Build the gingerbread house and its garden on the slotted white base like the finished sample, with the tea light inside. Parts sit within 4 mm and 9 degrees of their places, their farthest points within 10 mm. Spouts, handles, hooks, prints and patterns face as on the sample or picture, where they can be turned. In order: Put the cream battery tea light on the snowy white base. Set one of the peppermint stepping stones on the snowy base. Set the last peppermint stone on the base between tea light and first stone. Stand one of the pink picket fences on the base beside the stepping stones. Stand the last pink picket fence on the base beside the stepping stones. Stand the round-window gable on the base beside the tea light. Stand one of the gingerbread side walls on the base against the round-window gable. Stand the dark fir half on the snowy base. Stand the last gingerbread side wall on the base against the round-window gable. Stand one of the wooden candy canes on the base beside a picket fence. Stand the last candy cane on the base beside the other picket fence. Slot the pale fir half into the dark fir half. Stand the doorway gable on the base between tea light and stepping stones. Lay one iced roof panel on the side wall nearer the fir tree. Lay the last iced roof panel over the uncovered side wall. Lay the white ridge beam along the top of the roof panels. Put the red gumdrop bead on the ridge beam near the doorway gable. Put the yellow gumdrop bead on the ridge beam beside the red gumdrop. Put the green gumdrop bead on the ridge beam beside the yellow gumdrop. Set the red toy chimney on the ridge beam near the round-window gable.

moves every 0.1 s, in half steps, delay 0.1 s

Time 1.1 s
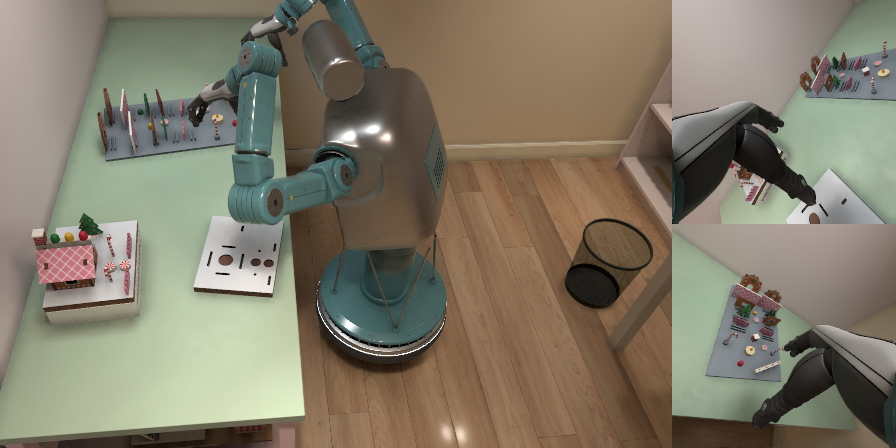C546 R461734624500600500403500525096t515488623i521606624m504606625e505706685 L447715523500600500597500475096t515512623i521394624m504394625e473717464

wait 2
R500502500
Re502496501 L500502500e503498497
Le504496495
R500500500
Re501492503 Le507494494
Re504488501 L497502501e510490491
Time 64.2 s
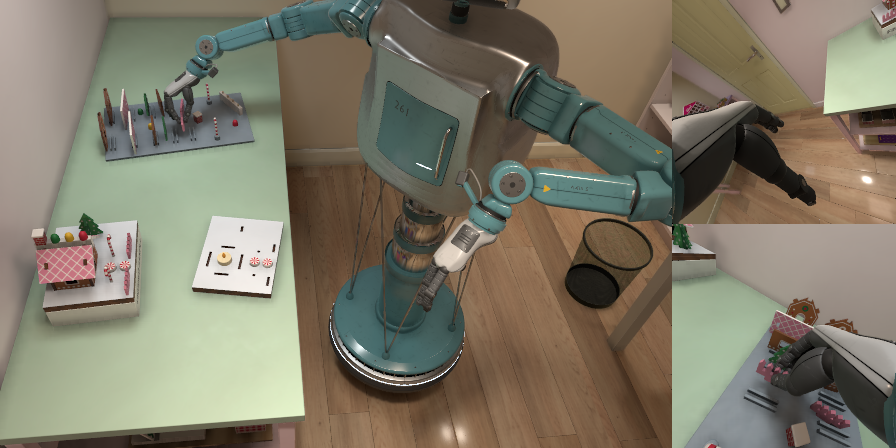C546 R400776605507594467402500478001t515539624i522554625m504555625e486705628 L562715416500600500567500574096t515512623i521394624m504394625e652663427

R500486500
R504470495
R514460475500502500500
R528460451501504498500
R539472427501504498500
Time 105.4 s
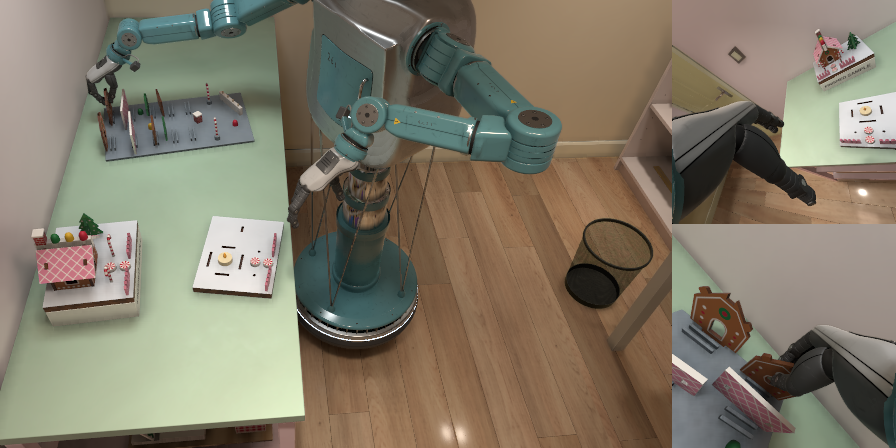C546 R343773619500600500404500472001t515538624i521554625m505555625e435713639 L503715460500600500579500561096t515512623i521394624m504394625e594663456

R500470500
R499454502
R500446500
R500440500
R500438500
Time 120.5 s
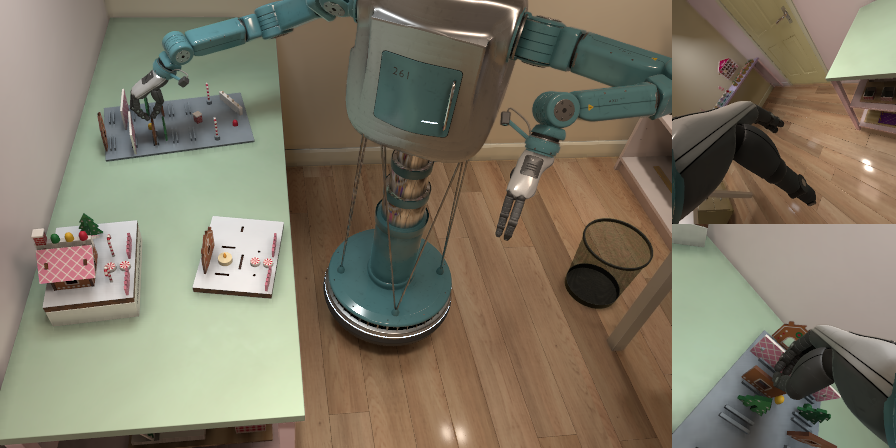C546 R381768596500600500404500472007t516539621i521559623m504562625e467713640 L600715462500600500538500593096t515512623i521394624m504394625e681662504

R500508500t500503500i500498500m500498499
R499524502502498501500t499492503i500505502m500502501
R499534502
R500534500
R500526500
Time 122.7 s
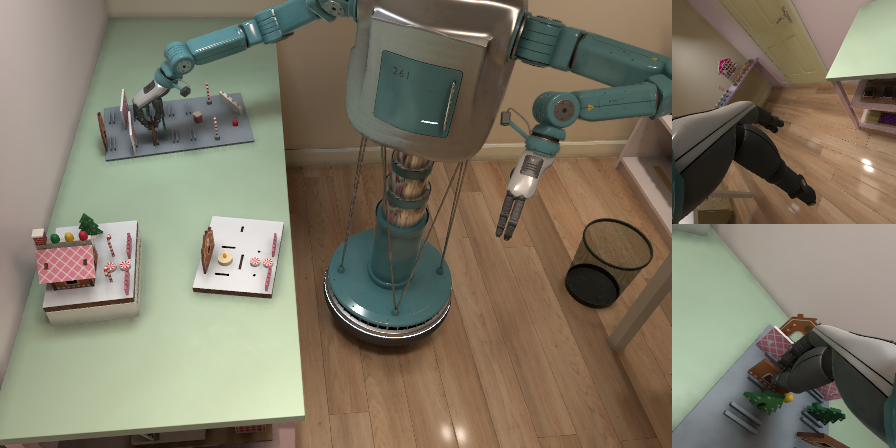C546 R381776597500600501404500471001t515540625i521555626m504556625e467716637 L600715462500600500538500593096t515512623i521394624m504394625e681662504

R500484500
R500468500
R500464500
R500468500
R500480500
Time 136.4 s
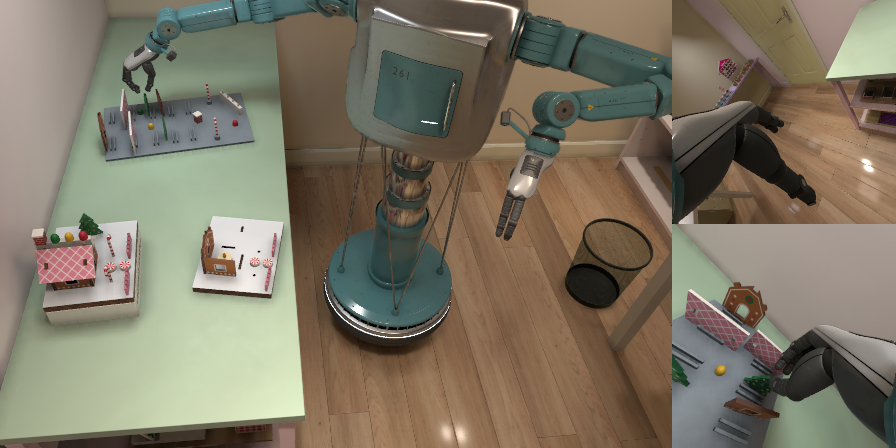C546 R368767627500600500402500481015t515533624i521562625m504564625e462704642 L600715462500600500538500593096t515512623i521394624m504394625e681662504

Rt500498501i500501501m500499501
R502508501m500500501
R504524501502500501500i500506502
R504542501
R501556498
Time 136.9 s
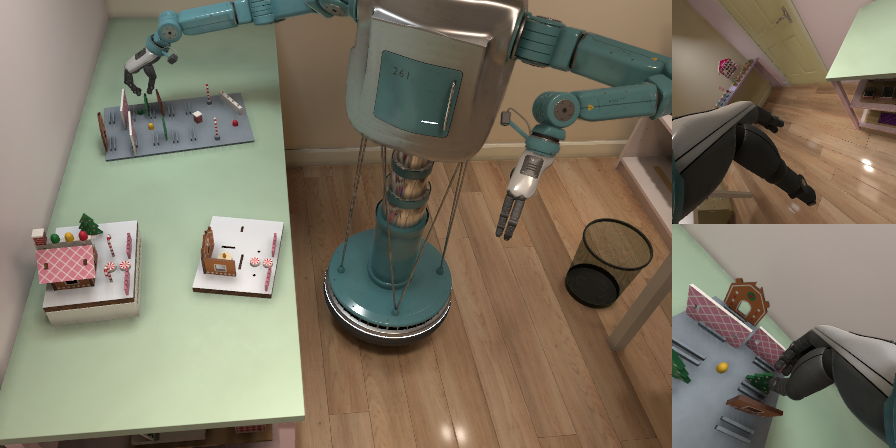C546 R369769627500600501402500481015t515532624i521562626m504563625e462705642 L600715462500600500538500593096t515512623i521394624m504394625e681662504

R501556498
R500544500
R500528500
R500512500
hold
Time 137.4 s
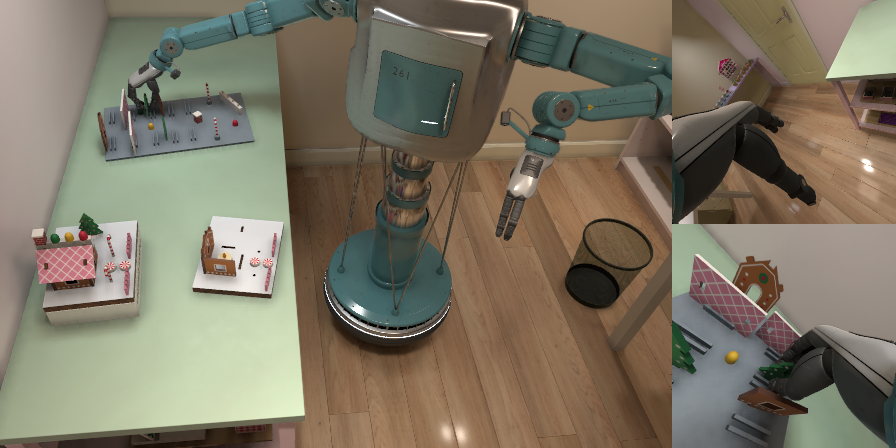C546 R369781627500600501402500481016t515531625i521563626m504563625e460710636 L600715462500600500538500593096t515512623i521394624m504394625e681662504

R500500500
hold
Rt500504500i500497500m500497500
Rt500506500i500495500m500495500
Rt500506500i500494500m500495500
Rt500506500i500494500m500495500
Rt500505500i500494500m500495500
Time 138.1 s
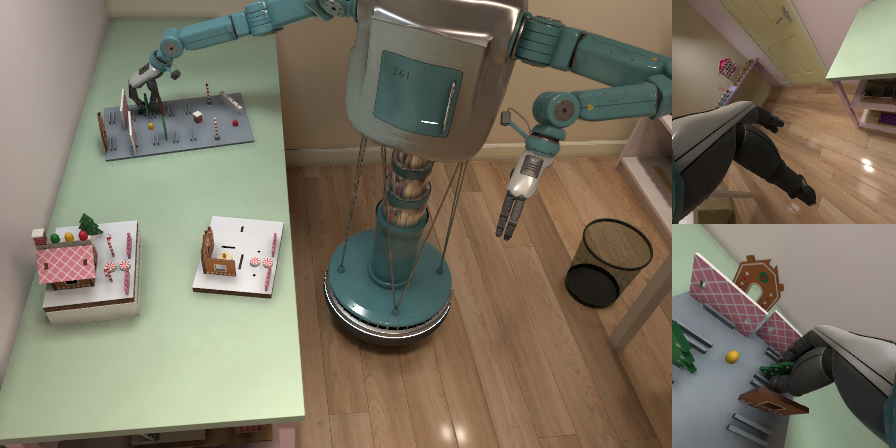C546 R369781627500600501402500481006t515537625i521557626m504558625e460710636 L600715462500600500538500593096t515512623i521394624m504394625e681662504

Ri500494500m500495500
Rt500504498i500497498m500499499
Rt501509496i500495497m500498498
Rt501514494i499494496m500497497
Rt501513495i499493497
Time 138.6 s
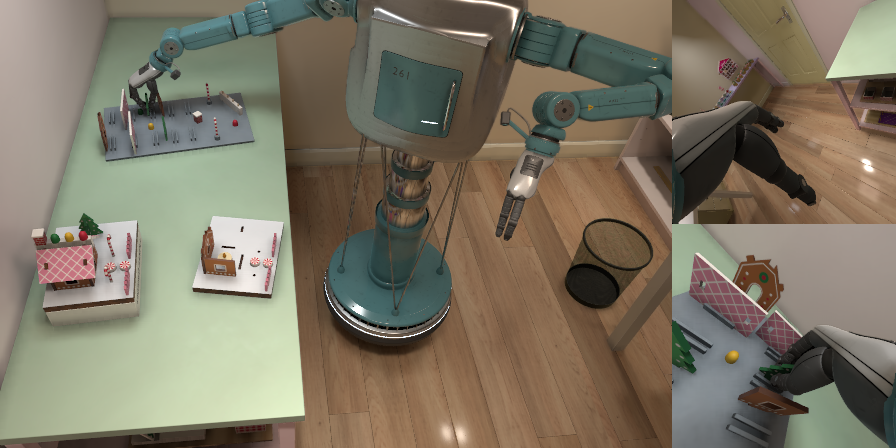C546 R369781627500600501402500481002t515538624i521555625m504556625e460710636 L600715462500600500538500593096t515512623i521394624m504394625e681662504

Rt501512496
hold
hold
R500484500
R500470500e502482522
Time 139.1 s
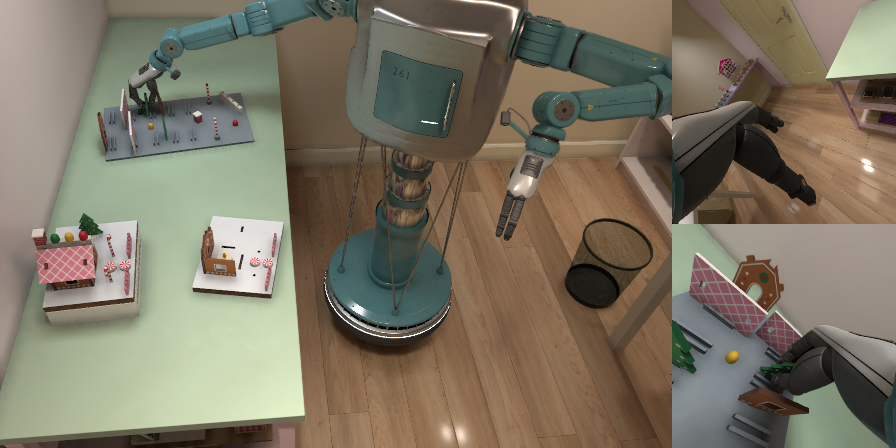C546 R369781627500600501402500481001t515540624i521555625m504556625e460710636 L600715462500600500538500593096t515512623i521394624m504394625e681662504

R500464500
R500468500
R500480500
hold
hold
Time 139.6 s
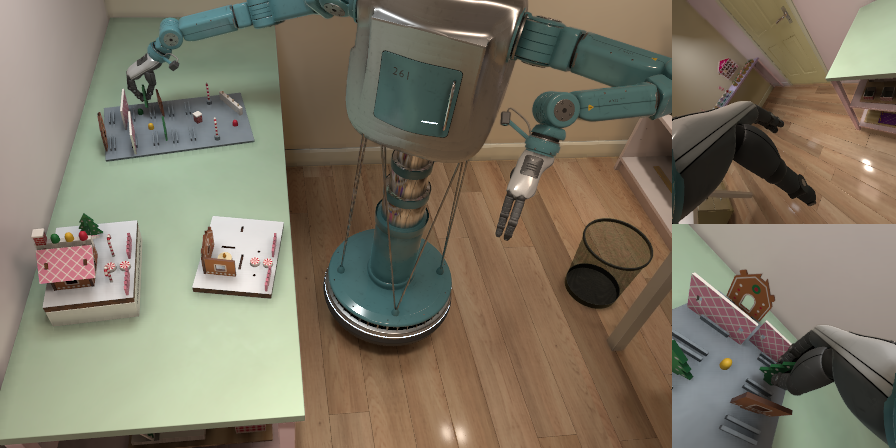C546 R369774627500600501402500481001t515540624i521555625m504556625e461706640 L600715462500600500538500593096t515512623i521394624m504394625e681663504

hold
R500484500
R500464500
R503442497
R511428487500502500500
R527432465499502502500
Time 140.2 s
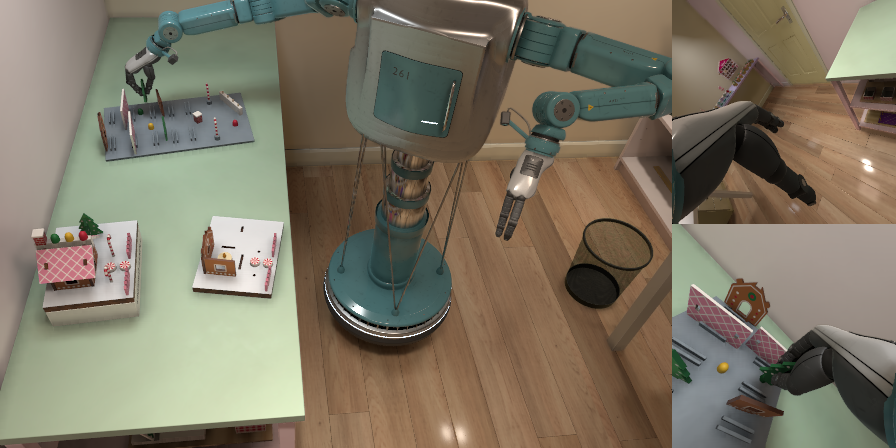C546 R369767626500600501402500481001t515540624i521555625m504556625e462703644 L600715462500600500538500593096t515512623i521394624m504394625e681663504

R544446444500504504500
R556470428500504504500
R562490419499504504500
R564506413499506504500
R567512412498506506500
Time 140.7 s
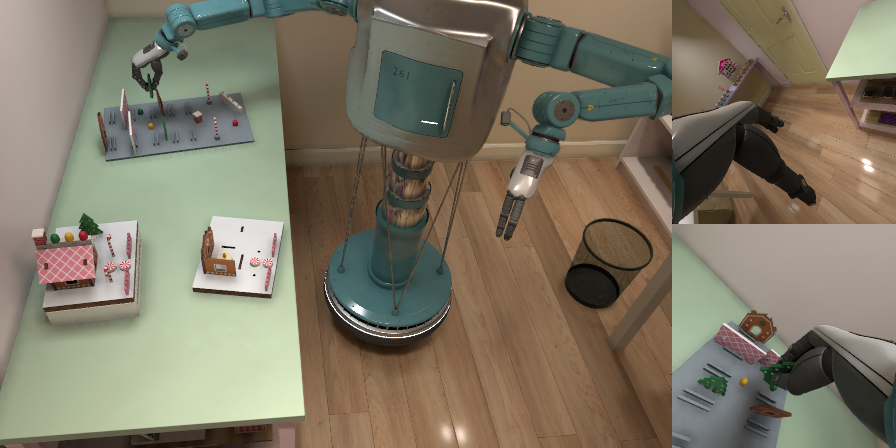C546 R381755611496600501401496484001t515540624i521555625m504556625e470704650 L600715462500600500538500593096t515512623i521394624m504394625e681663504

R569514411498506506500
R569514411499504504500e512534481
R567514412500504504500e505532476
R566516414500506504500e504536469
R567514412498506506500e502538462
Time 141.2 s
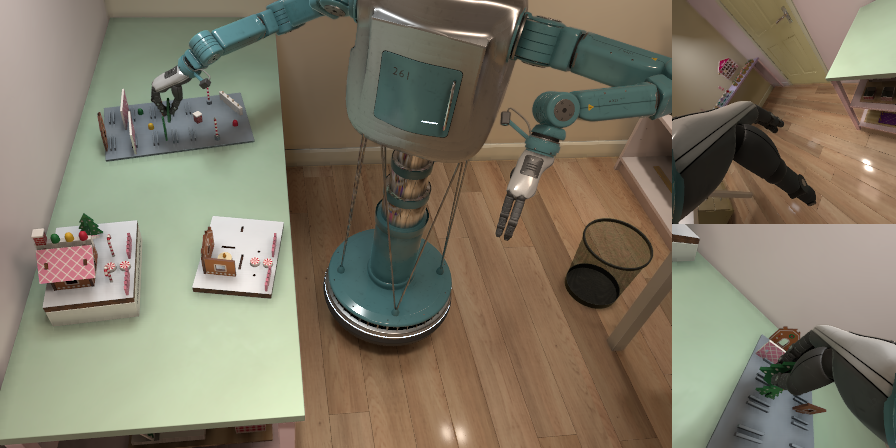C546 R398759588491600501401491489001t515540624i521555625m504556625e475714646 L600715462500600500538500593096t515512623i521394624m504394625e681663504

R567514412498504506500
R567516412499504504500
R567514412499504504500
R567514412499504504500
R569514413500506504500e504542429
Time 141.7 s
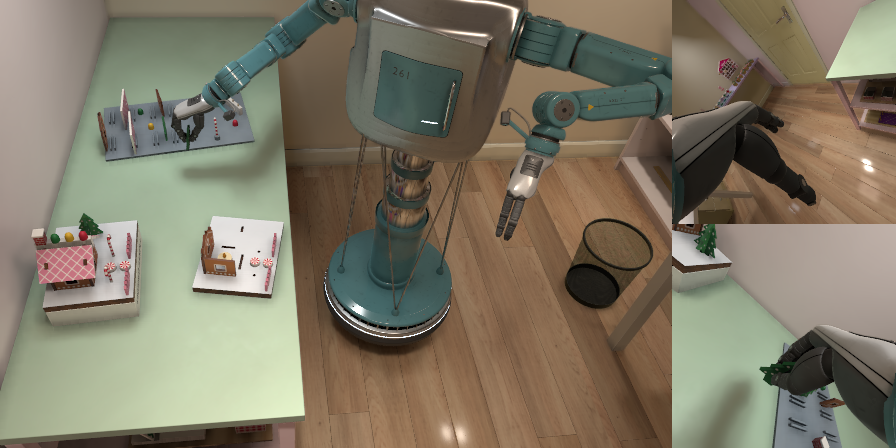C546 R416763565486599501401486494001t515540624i521555625m504556625e475725634 L600715462500600500538500593096t515512623i521394624m504394625e681662504

R569514413500506504500
R567514412500504504500
R567516412499504504500
R569516413498504506500
R569516413498506506500t501510497i500491497
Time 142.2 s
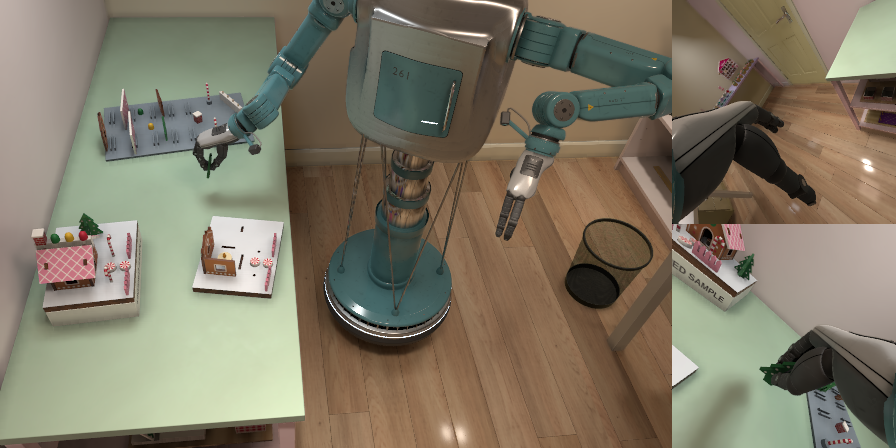C546 R433766541481598501402481499001t515540624i521555625m504556625e479736612 L600715462500600500538500593096t515512623i521394624m504394625e681663504

R566514414500506504500e533520410
R565516416500504504500e532512414
R562518419498504506500
R556520428499504504500
R550524438499504504500
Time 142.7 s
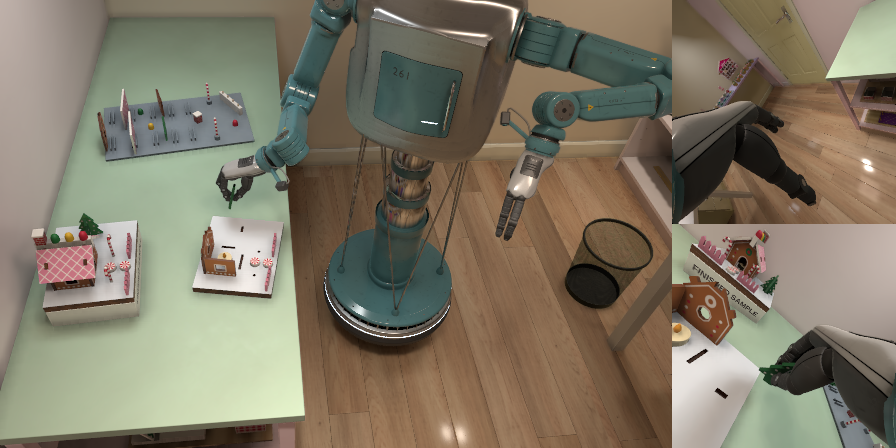C546 R450770518476597502403476504001t515539624i522554625m504556625e489741589 L600715462500600500538500593096t515512623i521394624m504394625e681663504

R533528459
R514526480
R504518495500500500500
hold
hold
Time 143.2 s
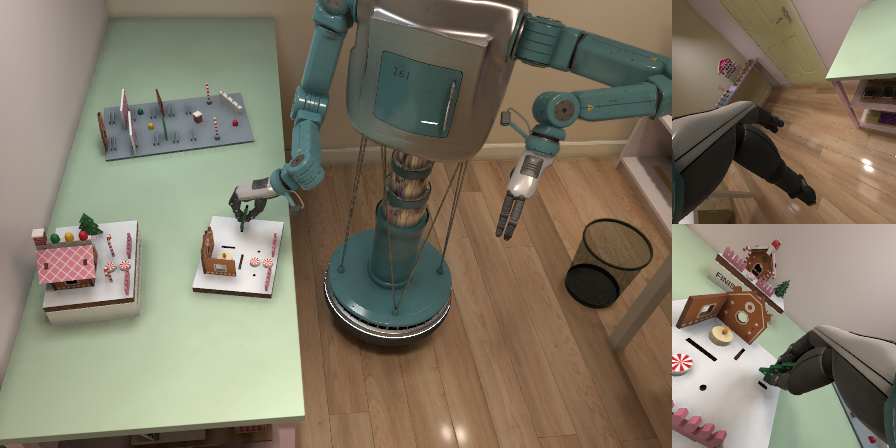C546 R457776509474596502404474506001t515539624i522554625m504556625e495741580 L600715462500600500538500593096t515512623i521394624m504394625e681663504

hold
R497504501499506497500
R497508501499512497500
R498510499499508497500
R498510499
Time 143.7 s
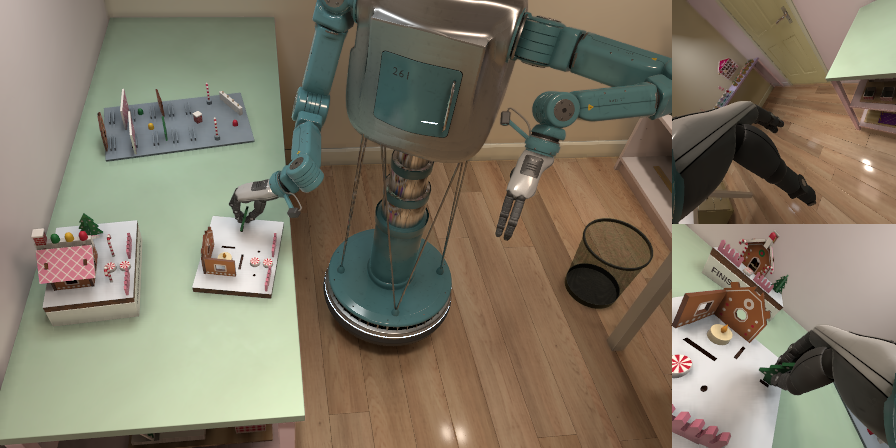C546 R457778509475597503404475511001t515539624i522554625m504556625e496741579 L600715462500600500538500593096t515512623i521394624m504394625e681663504

R500510500
Rt502512496
R502502501
R502502501
R502502501500500496500
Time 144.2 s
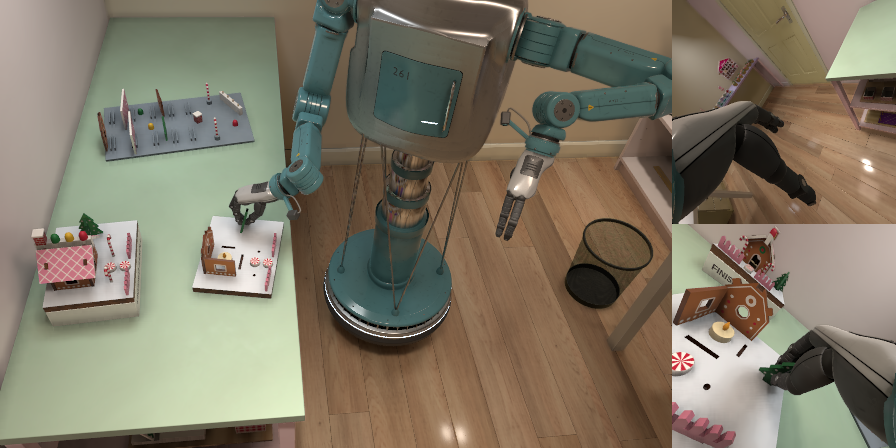C546 R457779509476597503404476511001t515539624i522554625m504556625e496741578 L600715462500600500538500593096t515512623i521394624m504394625e681663504

R498500499499500491500
R494500500498500482500
R489500500499500476500
R485502500500500472500
R485502500499500474500
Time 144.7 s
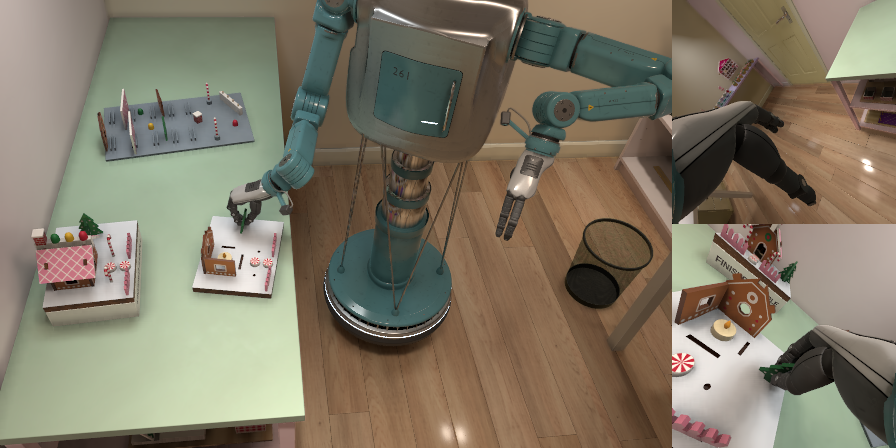C546 R457780509490599502401490512001t515539624i522554625m504556625e495741578 L600715462500600500538500593096t515512623i521394624m504394625e681663504

R491500501498500484500
hold
R500500500
hold
hold
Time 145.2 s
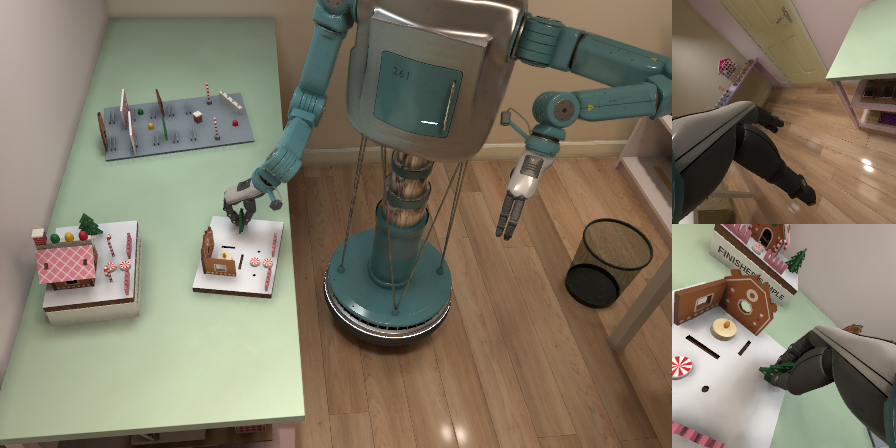C546 R455780509500600501401500512001t515539624i522554625m504556625e493740578 L600715462500600500538500593096t515512623i521394624m504394625e681663504

R499504502499500497500t503520492i498486494m501493498e490498503
R497508501500498496500t505532484i498478489m501489495e491498505
R497512501t506535481i498475487m501488494e496500505
R500512500t505536481m501488494
R500510500
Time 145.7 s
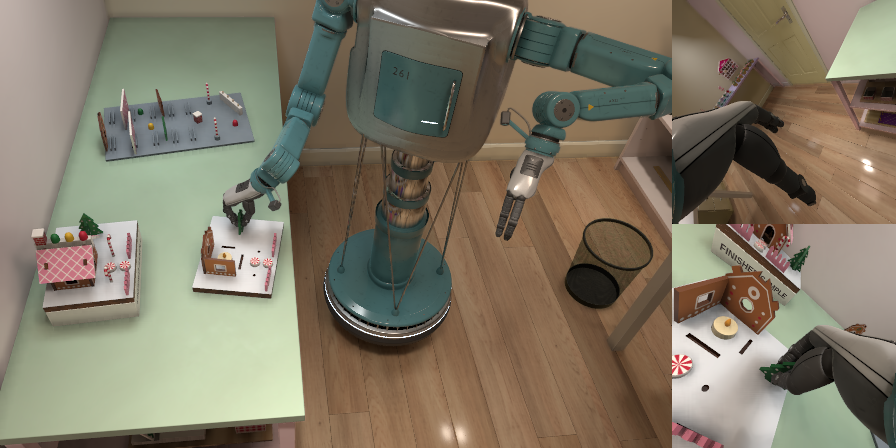C546 R455781509501600500401501511000t516540624i520554625m504555625e492740578 L600715462500600500538500593096t515512623i521394624m504394625e681663504

R500510500
hold
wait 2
R502504501t503519492i499487494m499494497
R500500500t501500500i500499500m500499500
Rt500499500i500501500m500501500
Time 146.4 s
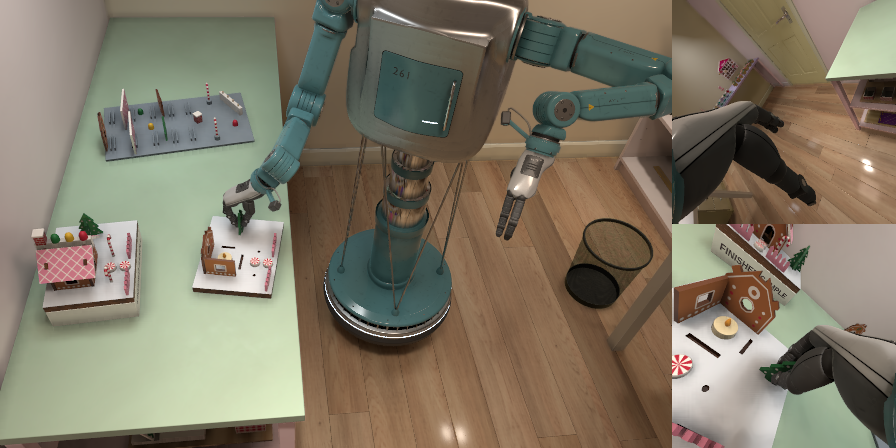C546 R455781509501600500401501511000t515540624i520554625m505555625e492740578 L601715462500600500538500593096t515512623i521394624m504394625e681663504

Rt500499500i501502500m501502500
Rt500499500i500502500m501502500
Rt500498500i500503500m500503500
Rt500491500i500508500m500508500
Rm499507500
